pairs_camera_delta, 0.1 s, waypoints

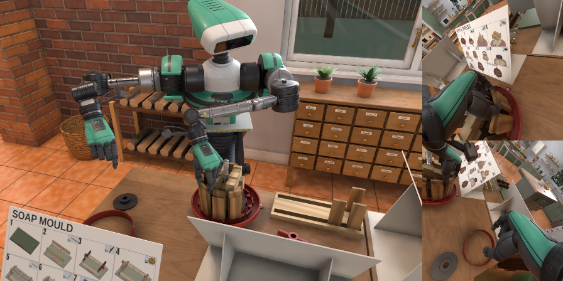R -310 61 974, 2 86 50, 53 42 -74, 28, tips 15 17 124, 15 77 125, 6 43 74, -10 40 66, -21 39 60. L -21 143 996, -5 89 46, -60 -39 70, 21, tips 15 -22 124, 16 -72 125, 6 -45 62, -10 -43 56, -22 -42 51. Base. Camera 1598, -2 -86 -51

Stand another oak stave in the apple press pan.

R: position x=+0 y=+0 z=+1 grip=+1 thumb thumb_x=+0 thumb_y=+0 thumb_z=+0 index index_x=+0 index_y=+0 index_z=+0 middle middle_x=+0 middle_y=+0 middle_z=+0 ring ring_x=+0 ring_y=+0 ring_z=+0 little little_x=+1 little_y=+0 little_z=+0 | L: position x=+4 y=+3 z=+6 rotation rx=-1.2 ry=-1.0 rz=+1.6 grip=-16 thumb thumb_x=+1 thumb_y=-12 thumb_z=-2 index index_x=+1 index_y=+13 index_z=-2 middle middle_x=+0 middle_y=+1 middle_z=+1 ring ring_x=+0 ring_y=+0 ring_z=+0 little little_x=+0 little_y=+0 little_z=+0 | base forward=+0 left=+0 turn_left=+0.0
